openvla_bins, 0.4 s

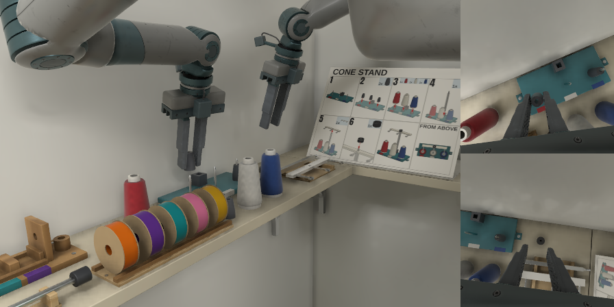R 106 -84 1196, -20 88 42, 64 -21 74, 40. L -92 17 1012, -11 89 44, 82 -17 55, 26. Base. Camera 365, -4 -97 -25

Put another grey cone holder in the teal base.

128 128 128 128 128 128 79 128 134 129 128 128 128 0 128 128 128
